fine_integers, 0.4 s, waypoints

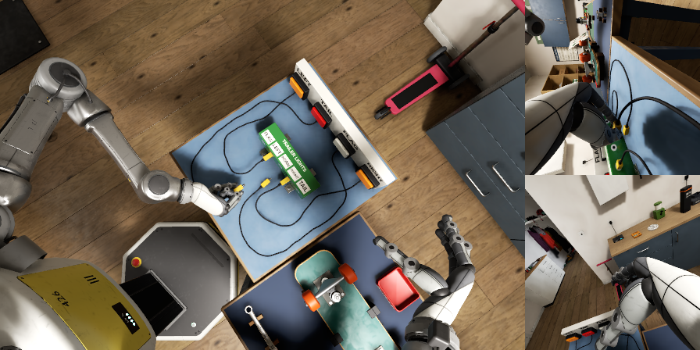R 623 -299 445, 37 76 -54, 83 -53 -17, 104, tips 9 -10 133, 25 112 135, 7 113 135, -11 113 131. L 473 14 57, 79 -10 -61, 13 99 0, 1, tips 16 -38 135, 19 -62 136, 7 -49 67, -11 -46 60. Camera 453 -117 1004, 11 11 -99, 71 -71 -1
62298,-29883,44515,-21005,-10206,-10103,10370,876,-994,13308,2490,11222,13493,653,11266,13535,-1139,11306,13135,47328,1410,5747,1413,22199,-709,138,1645,-3813,13469,1891,-6228,13613,688,-4914,6711,-1069,-4634,5985

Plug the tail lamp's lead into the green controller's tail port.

62303,-29921,44499,-21003,-10216,-10113,10370,877,-993,13308,2491,11221,13493,655,11266,13535,-1140,11305,13136,52258,-6376,6747,1381,22206,-703,3,2045,-6414,12469,2203,-3727,12514,684,-4836,6779,-1065,-4548,6046
